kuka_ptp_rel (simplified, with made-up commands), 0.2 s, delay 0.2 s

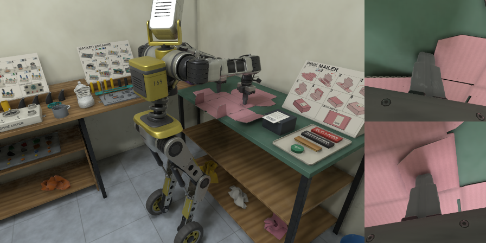R joints 85 9 -113 55 100 -68 53, 546 -70 21, 0 0 -100, -12 -99 0, 0. L joints 85 20 -115 50 104 -67 22, 577 200 13, 0 1 -100, -11 -99 -1, 0. Torso joints 411. Base. Camera -533 -935 642, 49 72 -48, 81 -59 -6

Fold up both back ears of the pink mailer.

L: PTP_REL {A1 1.54, A2 0.77, A3 0.34, A4 2.06, A5 -0.21, A6 -1.07, A7 1.13}
